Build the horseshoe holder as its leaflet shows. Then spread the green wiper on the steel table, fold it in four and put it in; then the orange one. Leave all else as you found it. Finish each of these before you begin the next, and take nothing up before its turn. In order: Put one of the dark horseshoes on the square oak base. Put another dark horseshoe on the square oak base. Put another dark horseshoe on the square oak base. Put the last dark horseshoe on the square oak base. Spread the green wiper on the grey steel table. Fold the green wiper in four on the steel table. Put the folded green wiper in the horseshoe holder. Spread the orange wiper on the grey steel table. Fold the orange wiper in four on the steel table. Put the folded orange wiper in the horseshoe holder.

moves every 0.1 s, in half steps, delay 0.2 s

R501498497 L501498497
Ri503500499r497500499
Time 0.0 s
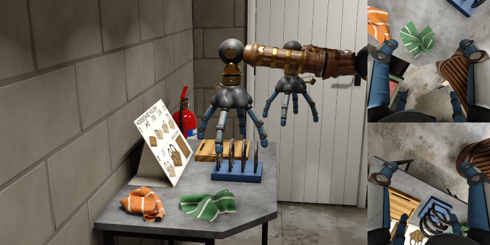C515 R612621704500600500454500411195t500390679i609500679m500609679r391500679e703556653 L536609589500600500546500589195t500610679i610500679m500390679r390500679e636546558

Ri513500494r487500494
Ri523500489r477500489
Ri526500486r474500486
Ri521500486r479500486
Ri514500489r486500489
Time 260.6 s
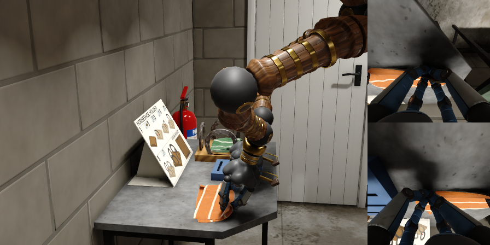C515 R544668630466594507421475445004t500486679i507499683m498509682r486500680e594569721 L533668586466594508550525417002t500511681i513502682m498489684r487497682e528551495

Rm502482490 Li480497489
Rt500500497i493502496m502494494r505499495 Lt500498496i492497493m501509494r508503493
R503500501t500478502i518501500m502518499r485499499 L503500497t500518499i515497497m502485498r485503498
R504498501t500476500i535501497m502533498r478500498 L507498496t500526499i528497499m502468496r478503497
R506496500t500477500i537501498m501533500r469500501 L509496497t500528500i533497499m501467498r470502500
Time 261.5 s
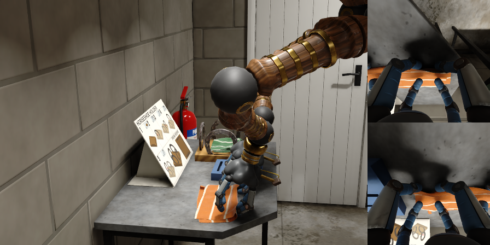C515 R545668630467594507420476445061t500460678i539500679m500541679r459500678e594569721 L535668585467594507551524417059t500538678i540499678m500459680r460500679e528550494

R512498498495500480500t500500501i496500499m500495499r504500499 L520500495495500480500t500506501i502501500m500502500r502500500
R514498497495500479500t500509499i486500497m500488497r511500497 L520500495495500479500t500494500i491500498m500509497r509500497e491478505
R515500499495500480500t500515496i480500494m500482494r517500494 L519500494495500480500t500486498i483500496m500516495r516500495e491478505
R515496499496500482500t500512497i484500495r514500495 L519494494496500482500t500485497i481500494m500516494r516500494
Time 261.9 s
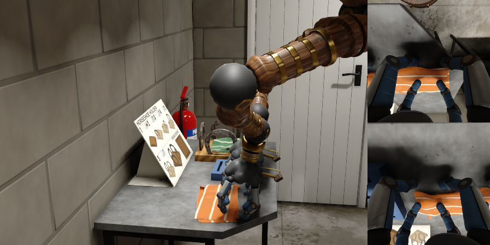C515 R548668630479598505418485445075t500449678i548500678m500544678r456500678e593567721 L539668583479598505553515417077t500552678i548500678m500456679r455500679e528548494

R512476498496500489500t500496502i506500503m500505503r495500503e491482503 L515476495498500488500t500503501i505500502m500492502r492500502
R509450497i514500505m500516505r485500505e491472510 L511454494t500505503
R512426498t500493503i514500505e492466513 L510428492
R511410501500498500500e491458516 L509412490500504500500
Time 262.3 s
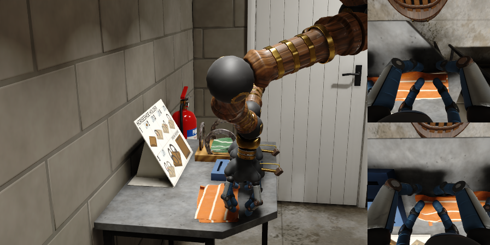C515 R551666630491600502416493446048t500462676i531500674m500529674r470500674e591565722 L543666582491600502554507416051t500539676i533500675m500469675r469500675e526544494

R508406506501484497500e486442520 L502408487497520499500
R506410513503468497500e479424520 L495412485497538497500
R502412518502456495500 L490414484496548495500
R499414522502448493500 L488414483494550496500
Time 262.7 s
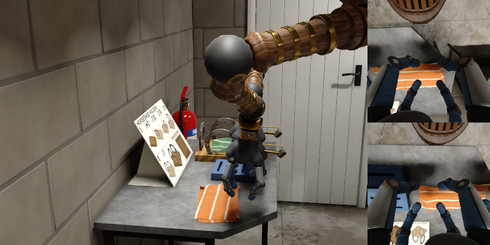C515 R553648630492600501419494441070t500455679i544500679m500545679r456500679e590555726 L545648580491600502549506413069t500545679i545500679m500456678r456500678e525530490

R500414523502446493500 L486412484494552496500e505390496
R501414523502446493500 L486412484496552495500e513392494
R501414521504446492500 L488414483496552495500e518400492
R499416522504448494500 L487414481494552496500
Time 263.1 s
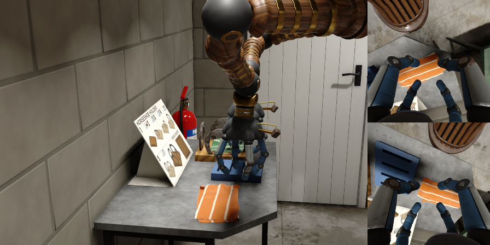C515 R553628635495600500446498416070t500455679i545500679m500545679r455500679e587535731 L542629576495600501513502401069t500545679i545500679m500456679r455500678e524506489

R499416522502448493500 L487414481494550496500
R499418522502448493500 L488418483494548496500e524468464
R499434517502458495500 L489434487496540495500e519490464
R501454510501472497500 L492454490499530496500
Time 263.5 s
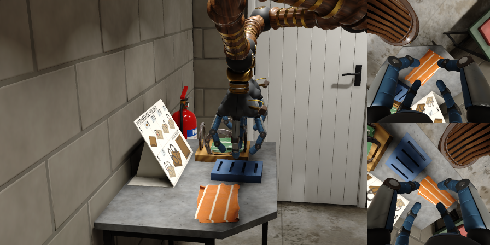C515 R553609640500600501485501401070t500455679i545500679m500545679r455500679e588516734 L539610573498600499473499404069t500545679i545500679m500456679r455500678e530484485

R500476506501486497500 L496476495497516499500
L499492498
hold
R502500499500500500500
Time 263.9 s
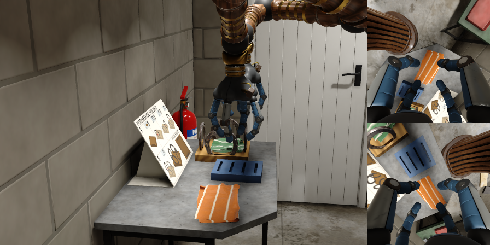C515 R553599643502600502508502400070t500455679i545500679m500545679r455500679e590507735 L537599570500600497451498413069t500545679i545500679m500456679r455500678e533481480

hold
hold
hold
R492516488499510503500t500494500i506500500m500506500r494500500 L504498492
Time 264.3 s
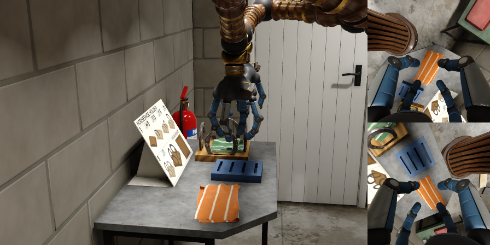C515 R552599643502600503509502400070t500455679i545500679m500545679r455500679e590507735 L537599570500600497452497413069t500545679i545500679m500456679r455500678e533481480

R478534474498522507500t500493500i507500500m500507500r493500500 L502496489
R467550460497530510500e463542472 L502494487e506508479
R458560451496538512500e459552467 L501494485e504520475
R455566448496542512500 L503494484e504526475
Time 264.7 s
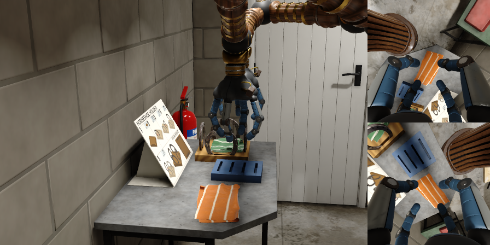C515 R549604639499600501497501400081t500449679i550500679m500550679r450500679e587511733 L537598569500600497452497413069t500545679i545500679m500456679r455500678e534480479

R457566447496542514500 L503494484e506524475
R457566447494542515500 L504494486
R457566449494542515500 L503492484500500500500
R455566450494540515500 L504490482
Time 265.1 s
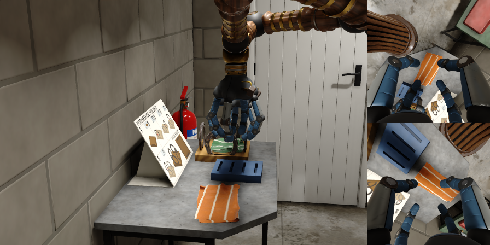C515 R538619628491600500467497406084t500448679i552500679m500552679r448500679e578523725 L537597566500600497452498412069t500545679i545500679m500456679r455500678e536484473

R455566450494540515500 L506490479
R455566448494542515500e477572445 L504492475
R457568449494542515500e477568438 L502492476
R464570455496536512500e485570444 L502490476
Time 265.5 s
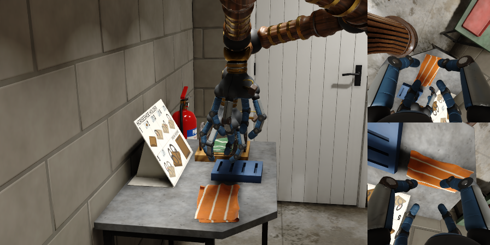C515 R528634617482598501439489421084t500448679i552500679m500552679r448500679e571540715 L537595561500600497452498413069t500545679i545500679m500456679r455500678e539483469

R472572467498528511500e495568453 L506490479
R483572482498516507500e504554467 L504490482
R496570493e508542480 L504492486
R500562500499500503500e511534488 L504494488
